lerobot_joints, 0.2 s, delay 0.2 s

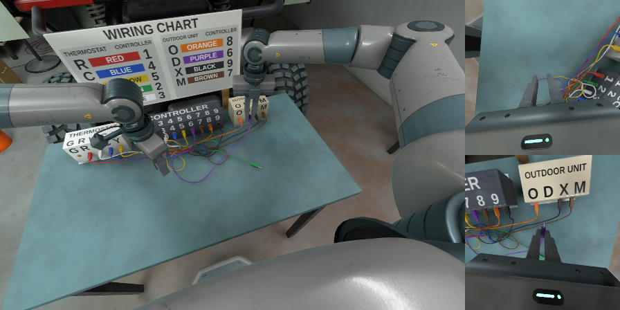R joints 89 45 -97 102 -94 82 -107, 614 -256 116, 2 0 -100, -27 -96 -1, 11. L joints 92 29 -102 120 -95 80 30, 493 86 116, 0 0 -100, 88 48 1, 25. Torso joints 719. Base. Camera 125 -23 633, 55 -18 -82, -32 -95 0
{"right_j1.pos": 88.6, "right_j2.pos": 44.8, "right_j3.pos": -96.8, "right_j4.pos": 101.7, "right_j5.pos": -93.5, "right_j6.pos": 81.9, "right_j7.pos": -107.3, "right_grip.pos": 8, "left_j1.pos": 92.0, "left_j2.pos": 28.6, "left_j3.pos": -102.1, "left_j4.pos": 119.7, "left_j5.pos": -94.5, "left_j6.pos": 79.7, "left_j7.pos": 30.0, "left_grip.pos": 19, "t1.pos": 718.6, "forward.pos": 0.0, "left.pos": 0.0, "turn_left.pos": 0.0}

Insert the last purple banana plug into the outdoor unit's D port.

{"right_j1.pos": 83.3, "right_j2.pos": 43.1, "right_j3.pos": -98.1, "right_j4.pos": 90.8, "right_j5.pos": -96.8, "right_j6.pos": 75.9, "right_j7.pos": -130.9, "right_grip.pos": 0, "left_j1.pos": 88.4, "left_j2.pos": 14.0, "left_j3.pos": -99.9, "left_j4.pos": 116.7, "left_j5.pos": -96.3, "left_j6.pos": 81.5, "left_j7.pos": 91.0, "left_grip.pos": 19, "t1.pos": 721.8, "forward.pos": 0.1, "left.pos": 0.0, "turn_left.pos": 0.0}
